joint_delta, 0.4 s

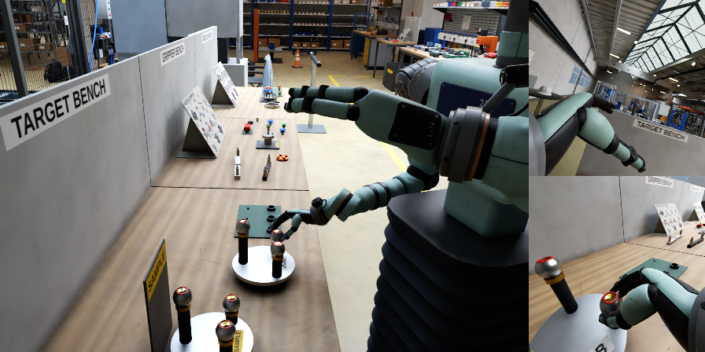R joints -25 13 -15 116 -26 -59 143, 345 -300 84, 76 18 -63, 21 -98 -2, 32, tips 14 16 105, 20 60 105, 5 60 105. L joints 28 65 1 110 114 -39 53, 482 241 569, 19 -96 -23, -92 -10 -38, 81, tips 13 10 103, 18 -89 104, 3 -89 105. Torso joints 457. Base. Camera 677 619 672, -28 -88 -39, -96 29 2

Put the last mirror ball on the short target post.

R500500500501501499500508t500495500i500506500m500506500 B500500500
